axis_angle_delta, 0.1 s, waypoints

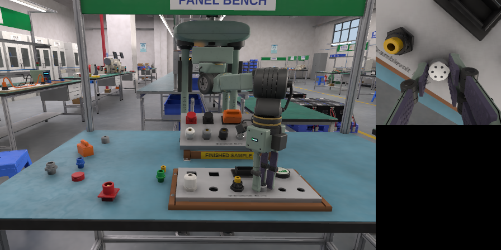R 892 63 46, 0 0 -100, -61 79 0, 27. Base. Camera 1428 -127 336, -97 1 -26, 0 100 1

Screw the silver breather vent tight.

position: 0.0 0.0 -0.1; rotation: -0.01 0.01 -1.00 22.8; gripper: 2.1
base: 0.0 0.0 0.0
